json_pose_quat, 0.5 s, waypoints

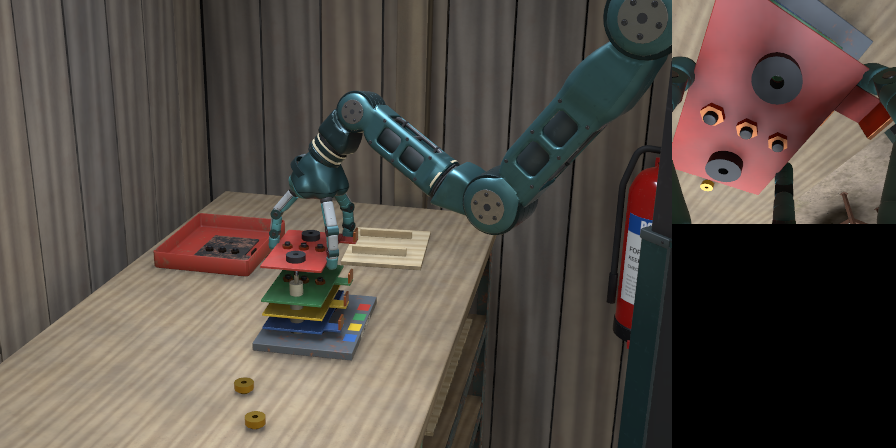R 331 -440 992, 0 0 -100, -75 66 0, 126, tips 0 -78 152, 59 34 153, -58 33 154. Base. Camera 1003 844 1555, -45 -82 -34, -88 48 0
{"arm": {"position": [0.331, -0.440, 0.992], "rotation": [0.001, -0.415, 0.910, 0.001], "gripper": 0.126, "thumb": [0.000, -0.078, 0.152], "index": [0.059, 0.034, 0.153], "middle": [-0.058, 0.033, 0.154]}, "base": [0.000, 0.000, 0.000]}

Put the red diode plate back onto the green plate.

{"arm": {"position": [0.332, -0.439, 0.984], "rotation": [0.002, -0.415, 0.910, 0.000], "gripper": 0.111, "thumb": [0.000, -0.068, 0.154], "index": [0.052, 0.030, 0.154], "middle": [-0.052, 0.030, 0.155]}}
